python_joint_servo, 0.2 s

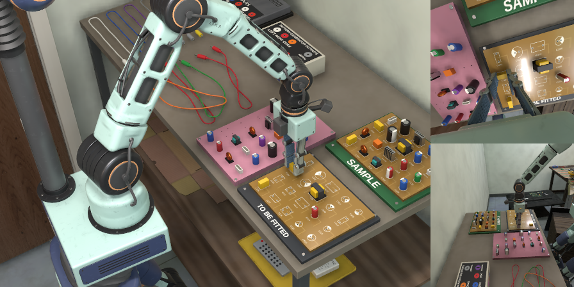R joints -12 31 -14 112 12 39 -13, 483 10 31, 0 0 -100, 8 -100 0, 25. Torso joints 364. Camera -176 -1094 1312, 28 68 -68, 89 -44 -7
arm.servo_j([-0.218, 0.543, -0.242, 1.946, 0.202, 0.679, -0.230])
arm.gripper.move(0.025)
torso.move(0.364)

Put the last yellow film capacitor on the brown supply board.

arm.servo_j([-0.217, 0.545, -0.242, 1.947, 0.203, 0.677, -0.231])
arm.gripper.move(0.040)
